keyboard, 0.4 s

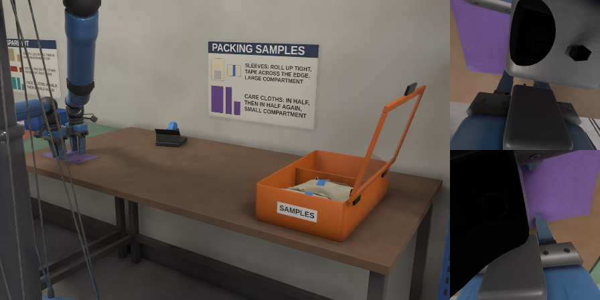R -651 545 1945, 0 100 -1, -83 1 56, 43. L -704 544 1863, 8 99 13, 84 1 -55, 42. Base. Camera 560, 0 27 96, 100 0 0

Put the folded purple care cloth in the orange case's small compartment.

R> d1 x7 L> x6
